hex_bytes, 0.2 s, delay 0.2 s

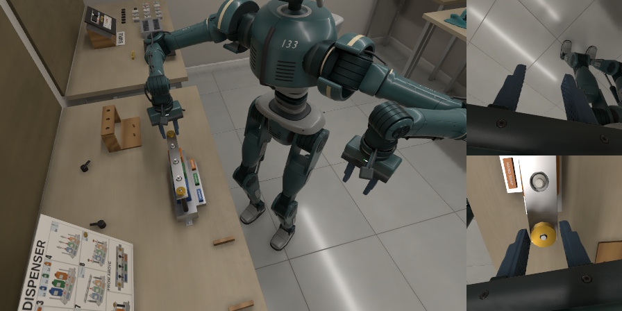R -247 707 750, -1 100 2, -91 0 -41, 38. L 302 577 419, 0 100 1, -71 0 71, 46. Base. Camera 1687, -1 74 67, 100 2 0

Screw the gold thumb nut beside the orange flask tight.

7FD8047FC7D9812296A7880080080080080080095F800800800
